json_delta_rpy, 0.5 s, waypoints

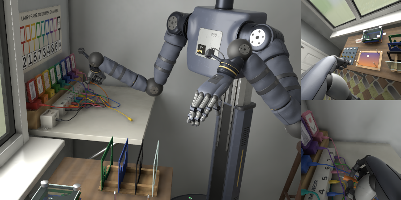R 340 -602 106, 25 -43 -87, -90 -44 -4, 0, tips 18 36 106, 19 57 108, 7 45 62, -10 43 56, -22 42 51. L 422 292 260, 0 0 -100, -100 0 0, 96, tips 15 12 123, 21 -106 124, 4 -106 125, -13 -107 122, -28 -104 102. Base. Camera 1150 934 646, -59 -74 -34, -79 61 5

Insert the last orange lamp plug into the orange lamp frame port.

{"right": {"position": {"x": 108.3, "y": 76.2, "z": -2.4}, "rotation": {"roll": 1.4, "pitch": -1.6, "yaw": 10.2}, "thumb": {"thumb_x": 1.0, "thumb_y": 4.0, "thumb_z": -1.5}, "index": {"index_x": -0.1, "index_y": -4.0, "index_z": -2.0}, "middle": {"middle_x": 0.0, "middle_y": -0.8, "middle_z": 0.6}, "ring": {"ring_x": -0.1, "ring_y": -0.4, "ring_z": 0.1}, "little": {"little_x": 0.5, "little_y": -0.3, "little_z": 0.1}}, "left": {"position": {"x": 0.1, "y": 0.0, "z": -0.1}}, "base": {"forward": 0.1, "left": 0.0, "turn_left": 0.0}}
